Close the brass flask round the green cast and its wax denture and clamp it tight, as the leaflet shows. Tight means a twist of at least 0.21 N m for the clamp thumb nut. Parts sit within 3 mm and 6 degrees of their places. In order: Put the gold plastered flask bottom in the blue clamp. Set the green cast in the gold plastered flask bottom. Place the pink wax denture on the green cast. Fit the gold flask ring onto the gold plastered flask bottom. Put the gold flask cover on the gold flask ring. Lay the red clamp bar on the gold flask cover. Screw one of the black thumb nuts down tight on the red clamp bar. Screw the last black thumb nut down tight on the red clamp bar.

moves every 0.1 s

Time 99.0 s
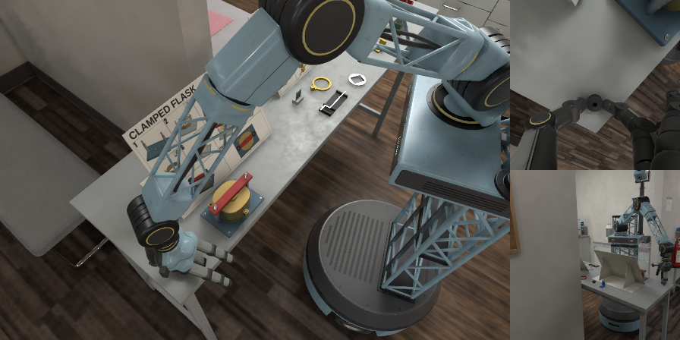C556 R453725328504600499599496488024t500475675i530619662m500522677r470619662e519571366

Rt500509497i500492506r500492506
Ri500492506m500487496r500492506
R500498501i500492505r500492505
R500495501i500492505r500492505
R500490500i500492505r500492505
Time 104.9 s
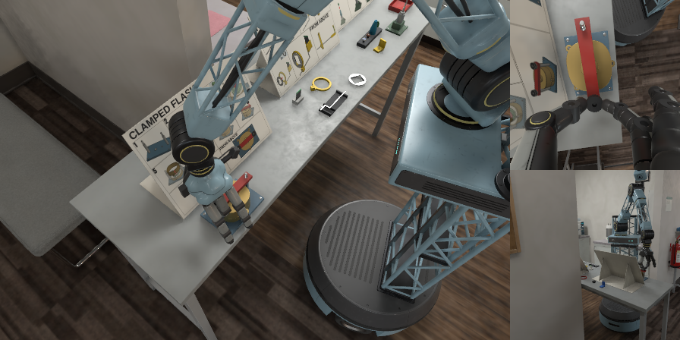C556 R474702362506600502555499417023t500475675i530600675m500521677r470599675e538541376

R501500501503553502500e509501472
R501500500503552503500
R501500500503552503500
R501500500503552503500e511503471
R501500500503551503500
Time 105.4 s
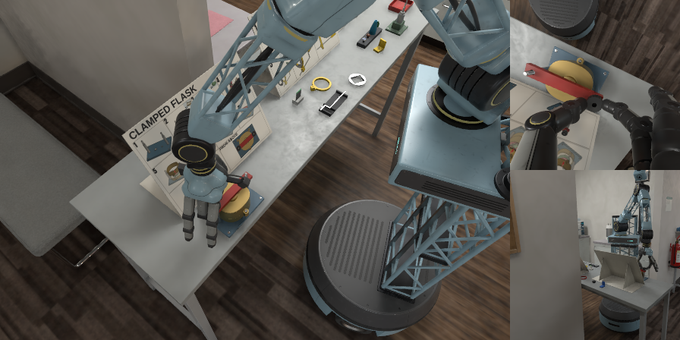C556 R474702362503600502460503408023t500475675i530600675m500521677r470599675e543542361

R501500500503550503500
R501500500503549503500e511508467
R501500500504549503500
R501500499504549503500
R501501500503548503500
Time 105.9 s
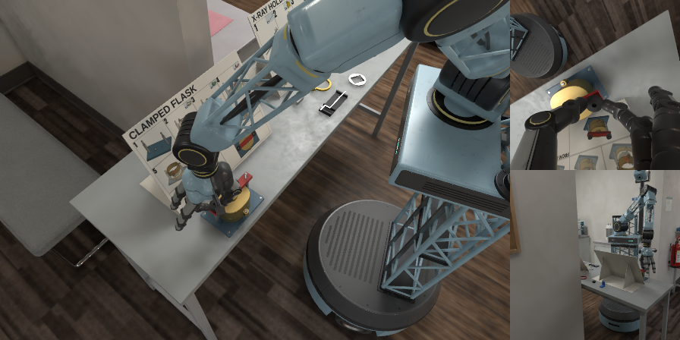C556 R474702362501600505402502478023t500474676i530600675m500521677r470599675e549546345

R501500500503548503500e511514468
R501500500503548503500
R500501500503547503500e510518469
R500501500503546503500
R500500500503546503500
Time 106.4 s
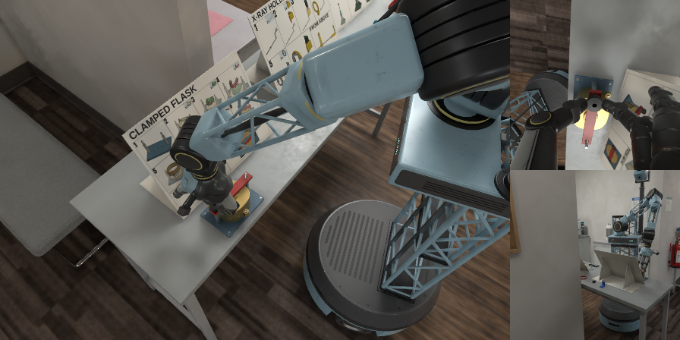C556 R474702362502600509422496562023t500475675i530600675m500521677r470599675e554555329

R500500500503545503500e507521474
R500501501502545503500
R500501501503545503500e506523477
R500500501503545503500
R500500501503544503500e505522480
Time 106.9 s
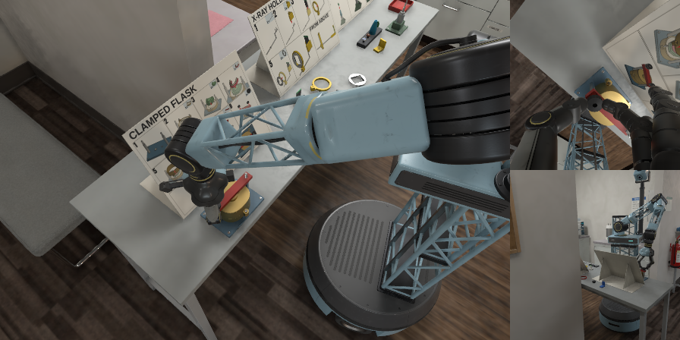C556 R474702362505599510496490599023t500476675i530600675m500522678r470599675e557566317

R500501501502544503500
R500501501503544503500e503521484
R500500501503544503500
R500500501503544503500e502521487
R501501501502540503500t500505499m500491497
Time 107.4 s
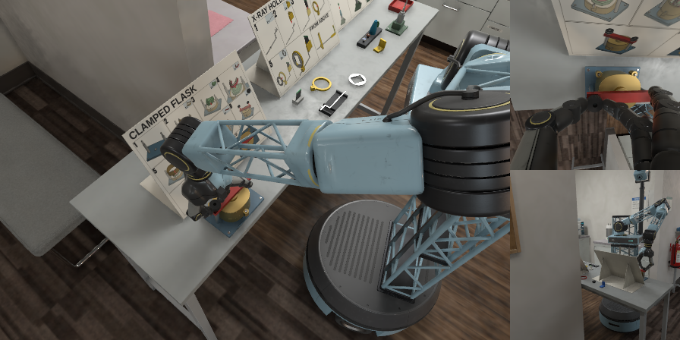C556 R474702362507599509571489569023t500476675i530600675m500522678r470599675e558577309

R501500501502530502500t500501500m500498500
R501500501501520501500t500499500m500501500e500510495
R501501501501509500500
Rt500499500
R500500501m500501500
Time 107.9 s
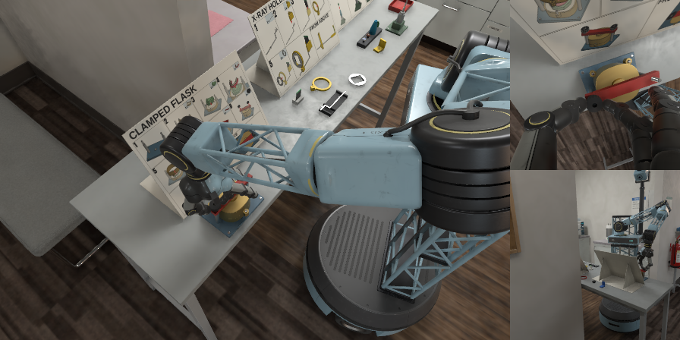C556 R474702362508599508586489549026t500474675i530600675m500523678r470599675e559581306

R500500501500500500500t500497500m500504500
Rt500496500
Rt500496500
Ri500506497m500503500r500506497
R500500500500496499500t500499500i500514491r500514491
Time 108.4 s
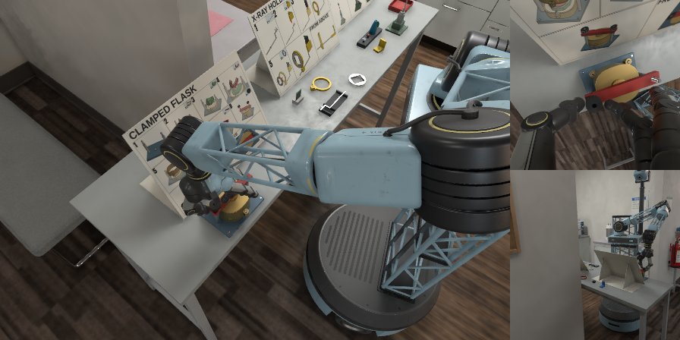C556 R474702362508599508586489550035t500470675i530603673m500528678r470602674e559581306

R500500500499487499500i500514491r500518488
R500500500498476499500i500512492r500516489
R501499501498466498500i500512490r500512490e499487507
R500499501498459497500i500510492r500508493
R500500500498456497500t500499501i500508493
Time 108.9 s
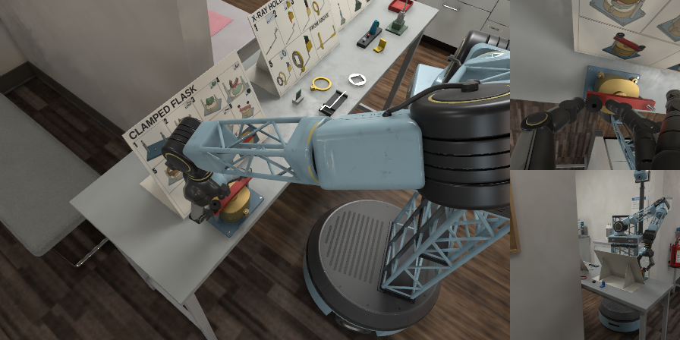C556 R474702362507599510544488589036t500470675i530622659m500529678r470619662e558575310

R500499500498456497500r500505496e499481513
R500499500498456497500r500505496
R500500500498456497500i500502498r500505496e498481515
R500500500497457497500
R501499501497456497500e496479519
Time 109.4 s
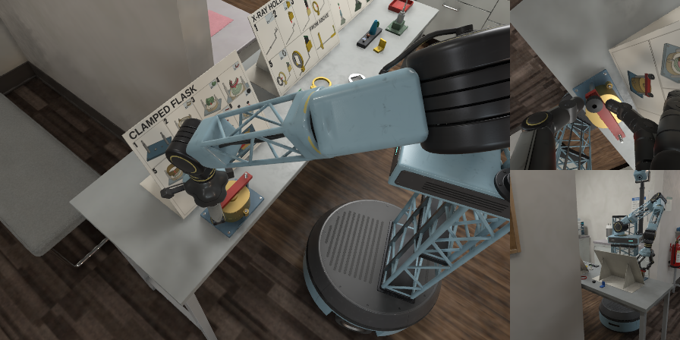C556 R474702362504599510463492593037t500468676i530622659m500529678r470624657e556564318

R501499500497455497500
R501500500498455497500
R500500500498455497500e494480524
R500499500497454497500
R500499500497454497500e492482527
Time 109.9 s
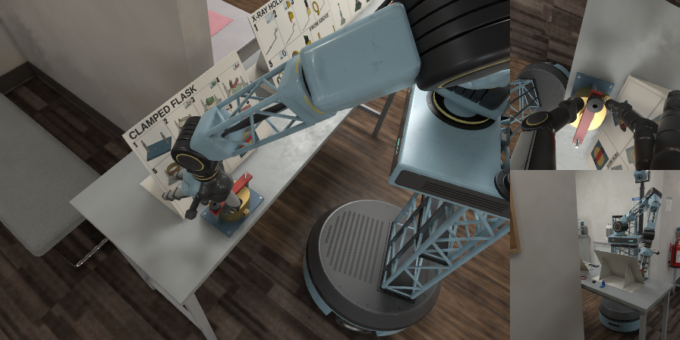C556 R474702362501600508405499531037t500468676i530622659m500529678r470625657e553553332

R500499501497453497500
R500500500497453497500
R500499501497453497500e491487528
R500499501497452497500
R501500500498451497500
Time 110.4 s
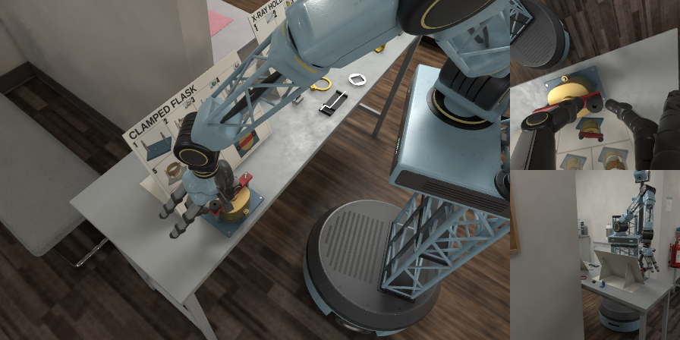C556 R474702362501600504417503444037t500468676i530622659m500529678r470625657e548545347

R500500500498451497500
R500500500497451496500e489493529
R500499500497450496500
R500499501497449496500
R500500501497449496500e490497527
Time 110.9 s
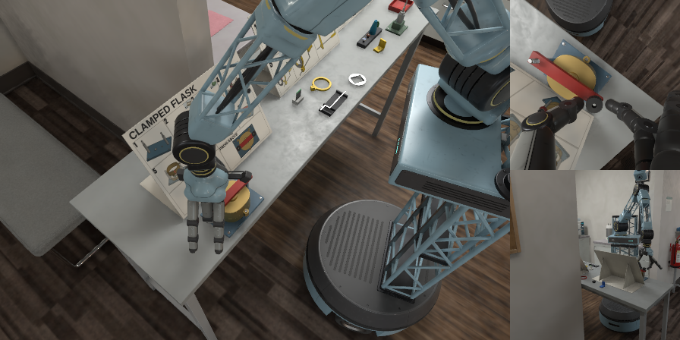C556 R474702362505600503499503400037t500468676i530622659m500529678r470625657e542542363

R500500501497449497500
R500500500497448497500
R500499500497448496500e491501524
R500500500497448496500
R500500500497448496500
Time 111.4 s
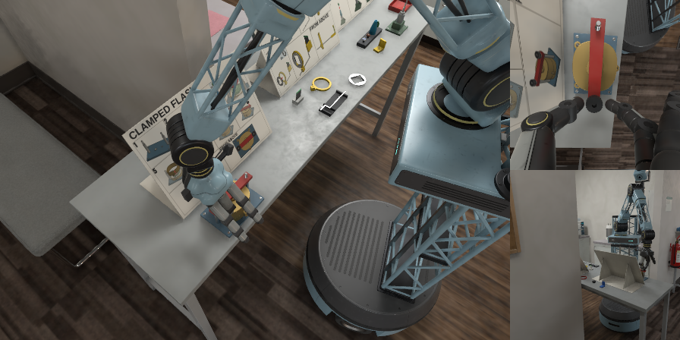C556 R474702362508600504583496444037t500468676i530622659m500529678r470625657e537542376

R500500501497447496500t500502500i500502498m500499500e492502522
R500500501497457497500t500505500m500496500
R500500499498472498500t500506500m500495500
R500500500500493500500t500506500m500495500
R500500500501512501500t500506500m500495500
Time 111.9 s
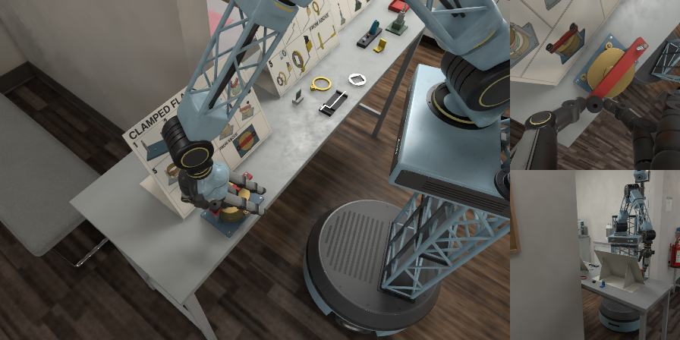C556 R474702362509599506599492492027t500474676i530621660m500524678r470625657e535542384

R501500499501531502500t500502499m500498499
R501500500502546503500t500505498i500502498m500494498r500497503e507498481
R501500501503553503500t500508497i500498502m500489496r500493506
R501499500503553504500t500510496i500494505m500487495r500493506
R500499500503553504500i500492506m500488496r500492506e510498475
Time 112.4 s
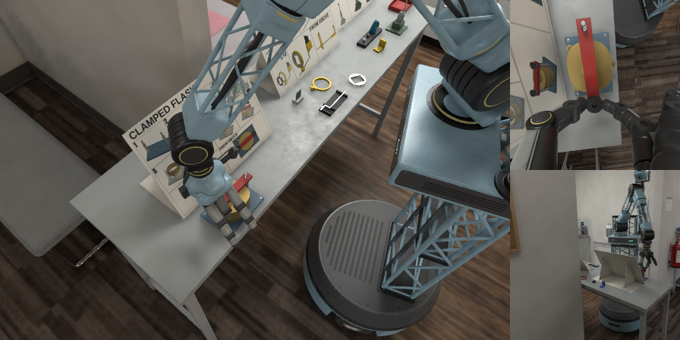C556 R474702362507600503557499418023t500475676i530618663m500521677r470619662e538542375

R500499500503553504500t500511496i500491507m500488496r500492506
R500499500503552503500i500493505r500492506e510500473
R500499500503552503500i500493504r500492505
R501499500503551504500i500497502r500492505e511503471
R501499500503550504500i500496503r500492505
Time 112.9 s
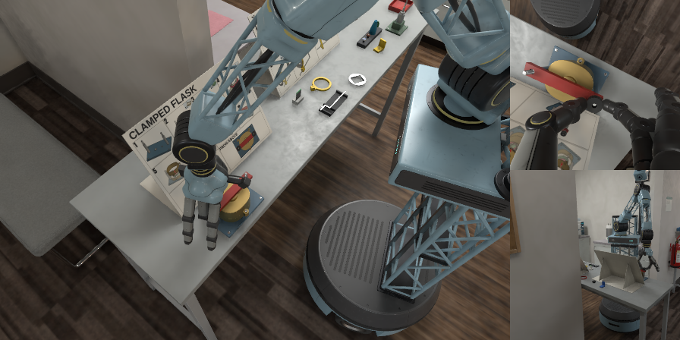C556 R474702362503600502462503407023t500475676i530608670m500521677r470607670e543542361

R500499500503550503500i500494503r500492505
R500499500503550503500i500497502r500492504e511508467
R501499500503549503500
R501499500503549503500i500498501
R500500500503548503500i500499500r500496502e511514466
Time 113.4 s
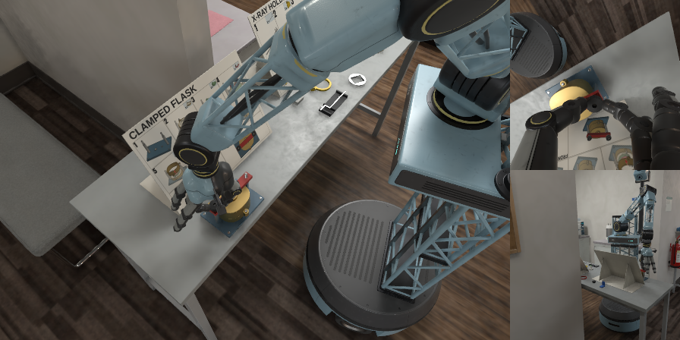C556 R474702362501600505403502477023t500475676i530603673m500521677r470598675e548546345

R500499500503547503500
R500499500503547503500i500498501
R500500501503547503500i500496502e510519469
R500499500503547503500
R500499500503546503500
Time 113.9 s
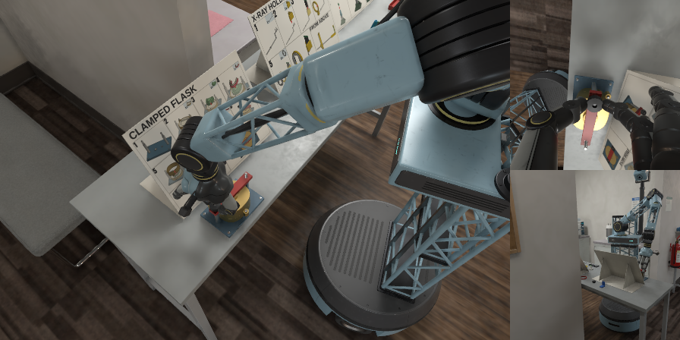C556 R474702362501600509421496561023t500476676i530600675m500522678r470595677e554555328

R500500501503546503500i500497501m500487496e507521474
R500500501503546503500
R500500501503545503500e505523477
R500500501502544503500i500497501
R500500501502544503500e504522482
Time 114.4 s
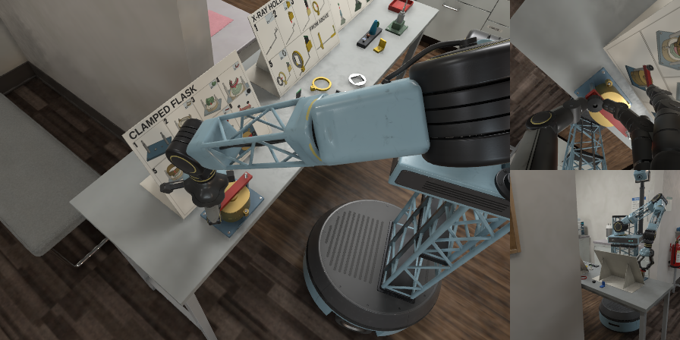C556 R474702362504599510495490599023t500476675i530596676m500522678r470595677e557566316

R500500501502544503500
R500499501503544503500e503522484
R500500502503544502500
R501500502502544502500e501520488
R501500501502541503500t500506498m500490496
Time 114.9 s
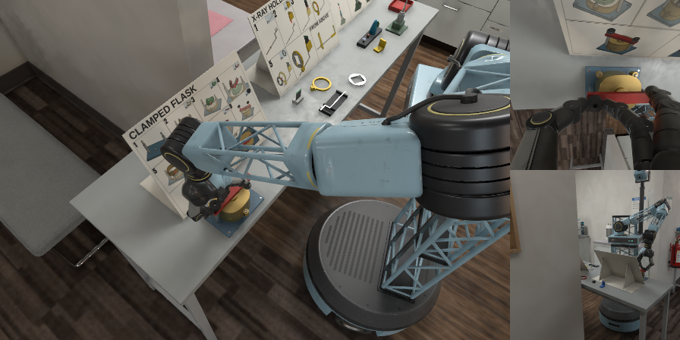C556 R474702362507599508570489570023t500476675i530595676m500522678r470595677e558578308

R501500501502532502500t500502499m500497499
R501499501501521501500t500499500m500501500
R501500501501510500500
R501500501t500499500m500501500
Rm500501500
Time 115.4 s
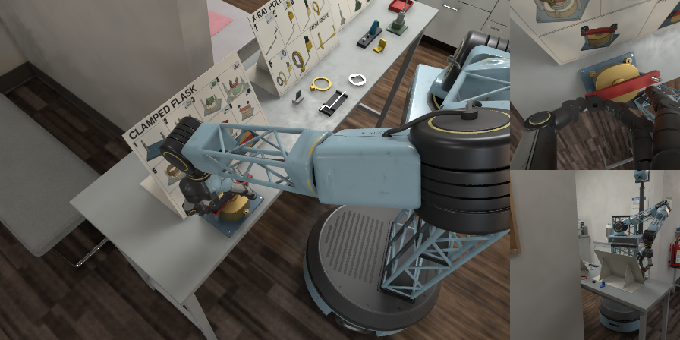C556 R474702362508599508587489549027t500474675i530595676m500524678r470595677e558581306

Rt500497500m500504500
Rt500494500i500511494m500506500r500511494
Rt500493500i500517491m500505500r500517491
Rt500496500i500517491r500519489
R500500500499494500500t500499500i500516490r500516489e500500500
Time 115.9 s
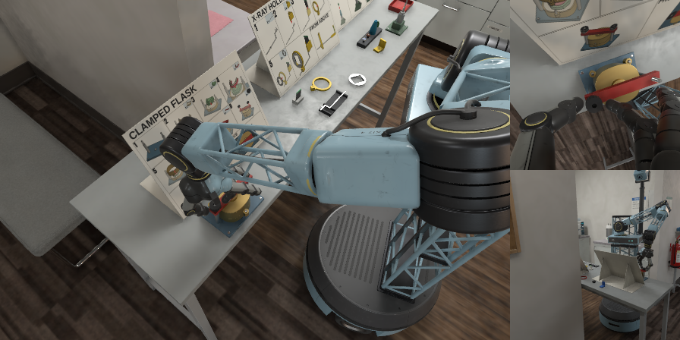C556 R474702362508599508586489550038t500468676i530611668m500529679r470612667e558581306

R500499500499485499500t500501500i500514489r500512491
R500499500499473498500i500511491r500510492
R500500501498462498500i500507494r500507494e499485509
R500500501498457497500
R500499500498456497500e499481512
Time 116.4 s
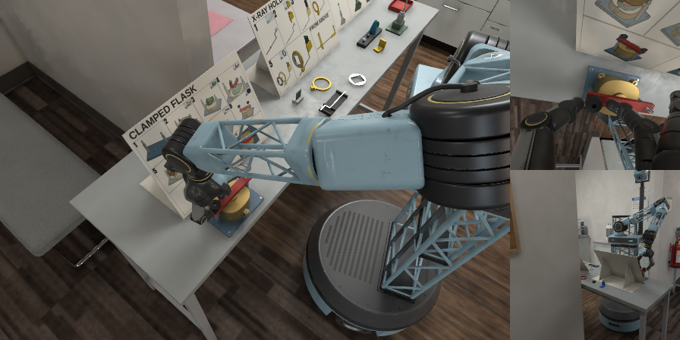C556 R474702362507599510540488591038t500468676i530624658m500529679r470624658e558575310

R500499499497456497500i500501499
R501500500497456497500e498480514
R500499501498456497500
R500499500498456497500
R500500500498456497500e496479519
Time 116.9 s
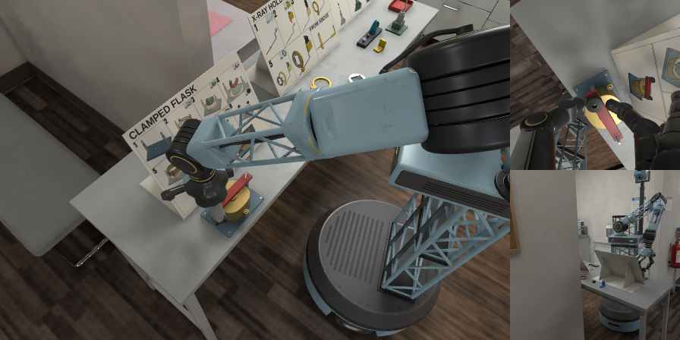C556 R474702362504599510458492590038t500468676i530624657m500529679r470625657e556564319

R501500501497455497500
R501499500497455497500e494479523
R500499500497454497500
R500500500497454497500
R500499501497454497500e492483526
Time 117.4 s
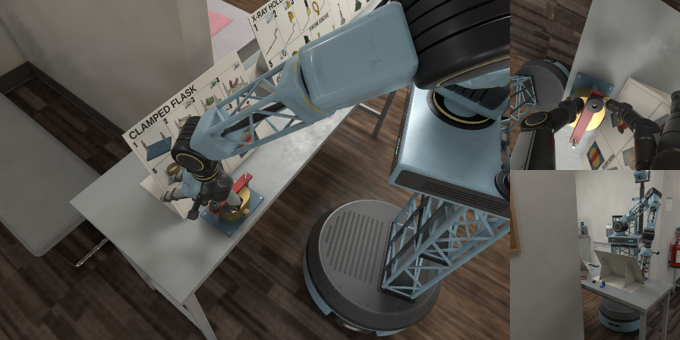C556 R474702362501600508403499526038t500468676i530625657m500529679r470625657e552553332

R500499501498454497500
R501500500498454497500
R500500500497454497500
R500499501497453497500e490488531
R500499500497451497500
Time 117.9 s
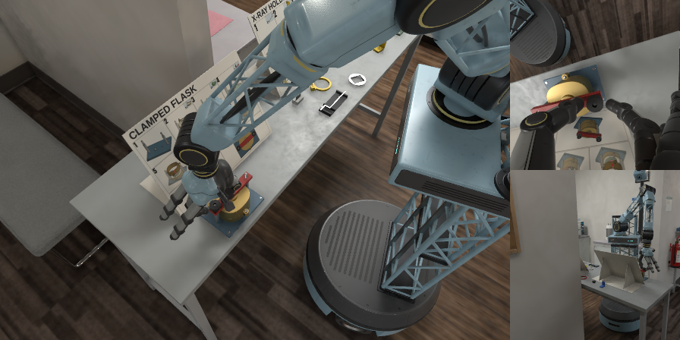C556 R474702362501600504420504441038t500468676i530625657m500529679r470625657e547545347

R500499499497450497500
R500500501497450496500e489493529
R500500501497449496500
R500500500497449496500
R500500501497450497500e491498526
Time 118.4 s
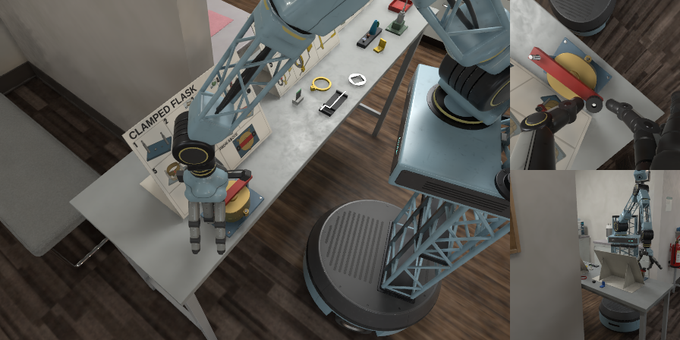C556 R474702362505600503504502400038t500468676i530625657m500529679r470625657e542542364

R500500501497450497500
R501499499497449497500
R500499500497449496500e491500523
R500500501497450496500
R500500500497450497500
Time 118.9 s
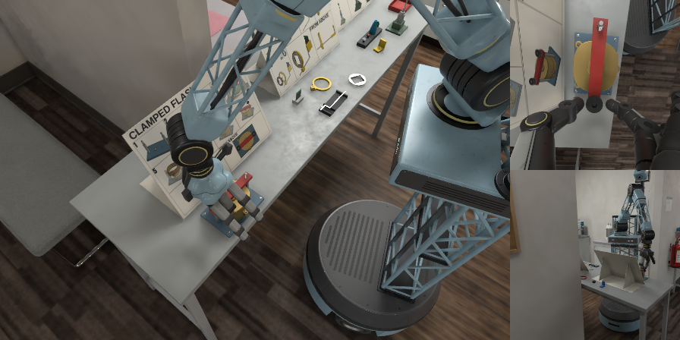C556 R474702362508600504584495446038t500468676i530625657m500529679r470625657e537542376

R500500500498450497500m500498499
R500500501498459497500t500504500m500495499e494502515
R500500500498473498500t500507500m500494499
R500500499499493500500t500506500m500495500
R500500500501512501500m500496500
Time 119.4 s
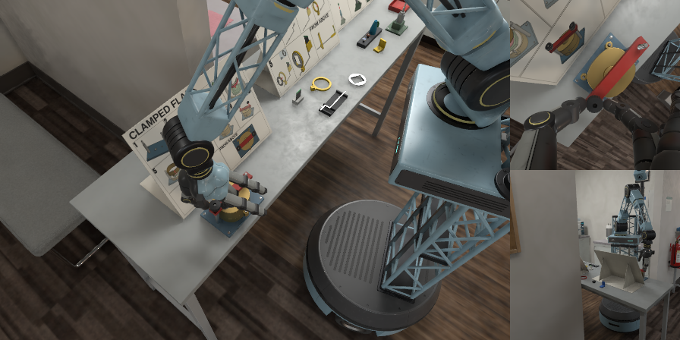C556 R474702362508599505599492492027t500474676i530625657m500524678r470625657e535542384

R500500500502531502500t500504500m500496500
R501500500502546503500t500501500m500499500
R501500500502553503500t500504499i500497503m500493498r500497503e509498477
R501500500503553503500t500508497i500493506m500488495r500493506
R501500500503553503500t500509497i500493506m500486495
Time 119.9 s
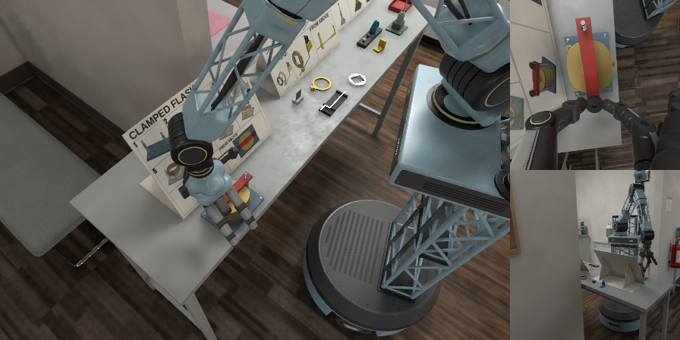C556 R474702362507600503557498418024t500474676i530621660m500521677r470621661e538542374

R500499500503552504500t500511497i500492506r500492506
R500499501503552504500i500492506r500492506e510500473
R501499500503552503500i500492506r500492506
R500499500503552503500i500492505m500487496r500492505
R500500500503551504500i500492505r500492505e512505469
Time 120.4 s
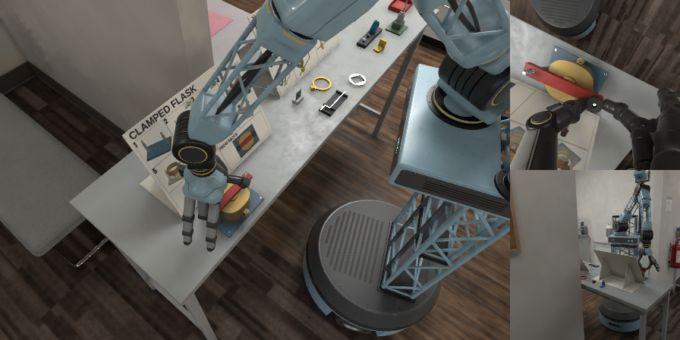C556 R474702362503600502462503408023t500475676i530609669m500521677r470609669e543542361

R501500500503550504500i500492505r500492505
R501499500503549503500i500492505r500492505
R500500500503549503500t500510496i500492504r500493504e511510467
R500500500503549503500
R500499500503548503500
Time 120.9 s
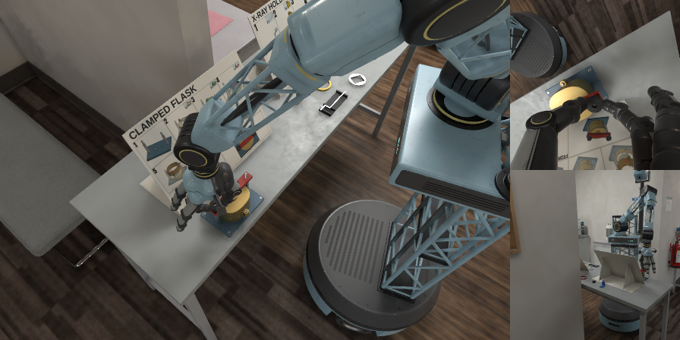C556 R474702362501600505403502477023t500475676i530598675m500521677r470599675e548547344

R500500500503547503500i500496502r500498501e511515468
R500500500503546503500
R500499500503545503500e510518470
R500499500502545503500
R500500500502546503500e508520472
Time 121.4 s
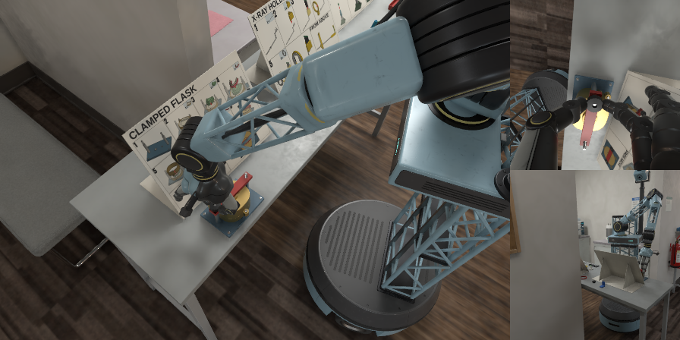C556 R474702362501600508420496560023t500475676i530595677m500522678r470598675e553555328

R500500500503546503500
R500500501503546503500
R500499501503545503500e506522479
R500499501502544503500
R500500501502544503500e504523481
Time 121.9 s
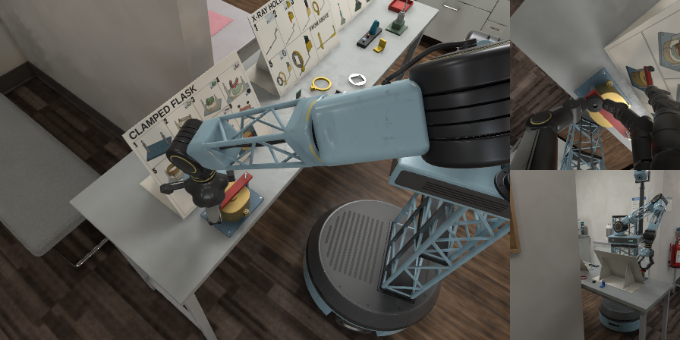C556 R474702362504599510493491599023t500476675i530594677m500522678r470598675e557567316

R500500501503544503500
R500500501503544502500
R500500501502544503500e502520487
R500500502502544503500
R501499501503542502500t500507498m500489496
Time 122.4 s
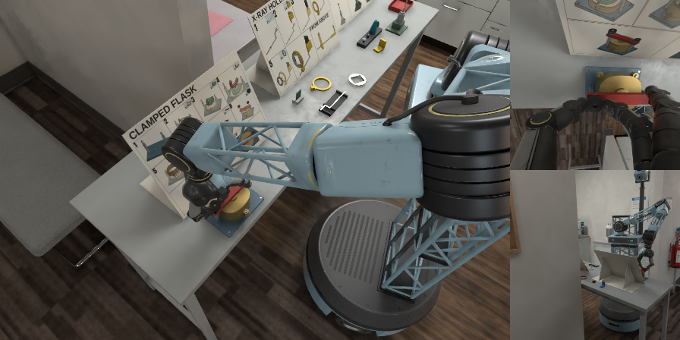C556 R474703362507599508569489571023t500476675i530594677m500522678r470598675e558578308

R501500501502533501500t500502499m500496499e501515492
R501499501501522501500t500499500m500501500
R501500501501511501500
Rm500501500
Rt500499500m500501500
Rt500497500m500503500
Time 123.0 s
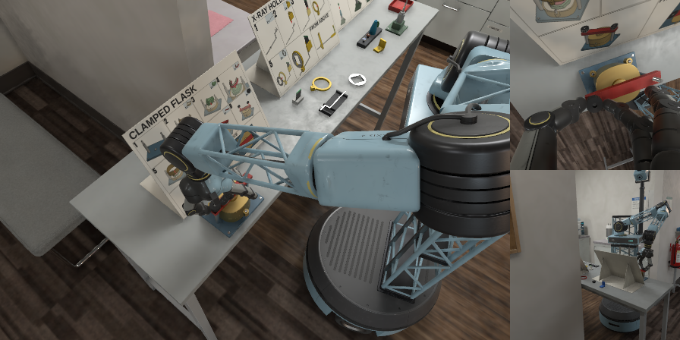C556 R474703362508599508587489549027t500474675i530594677m500524678r470598675e559582306

Rt500495500i500510495m500505500r500509495
Rt500494500i500517491r500516491
R500499500500499500500t500496500i500523486r500520487
R500499500499491499500t500499500i500519487r500517488
R500500500499480498500i500512491r500509492
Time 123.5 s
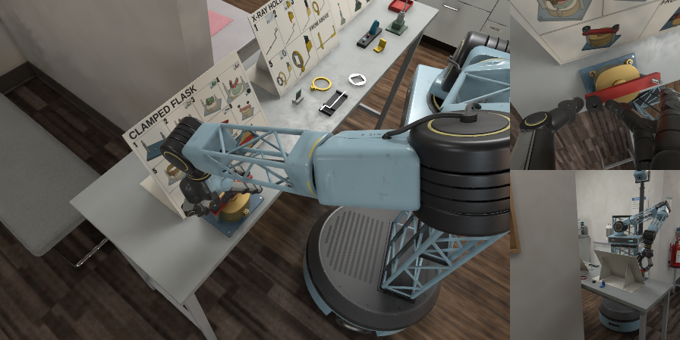C556 R474702362508599508584489554037t500468676i530616664m500528678r470617664e558581306

R500500501498468498500i500508493r500507494e500489505
R500500500498460498500
R500499500498457497500i500503497r500504497
R500500500498456497500e499481512
R500500500497455497500
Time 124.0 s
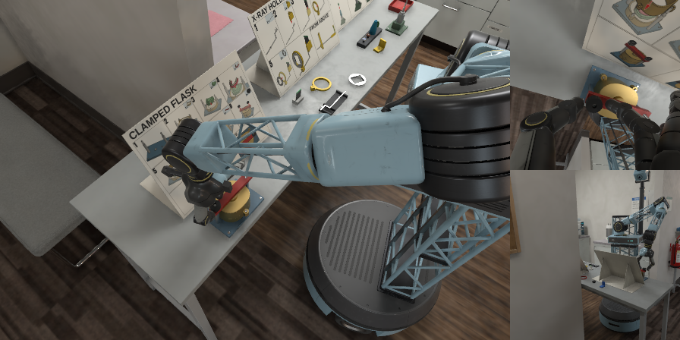C556 R474703362506599510526489596037t500468676i530624657m500529678r470625657e557573311

R501499500498456497500e498480514
R500499501498456498500
R501500500498456498500e497480517
R500500501497456497500
R500499500497456497500e494481521
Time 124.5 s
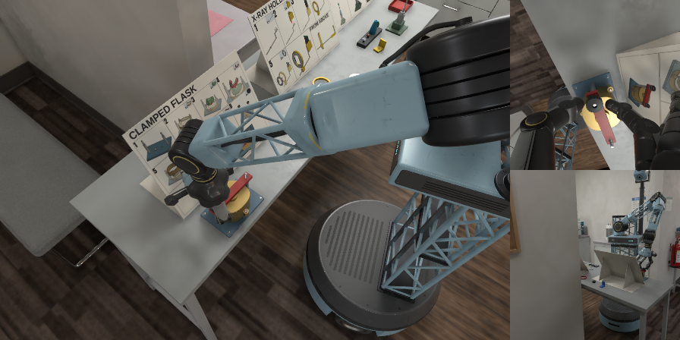C556 R474703362503599510445493583037t500468676i530624657m500529678r470625657e555562321

R500499500498456497500
R501499500498455497500
R500499500498455497500
R500499501497454497500e491483527
R501500500497454497500
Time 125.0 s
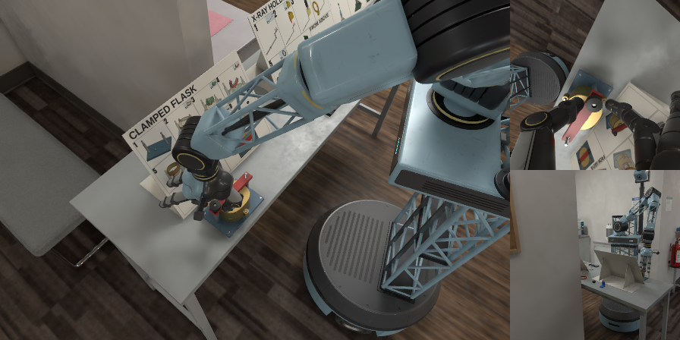C556 R474703362501600507401500512037t500468676i530624657m500529678r470625657e552551335

R500500500498454497500
R500499501498453497500
R500499501497452496500e490489530
R500500501497451496500
R500500500497450496500
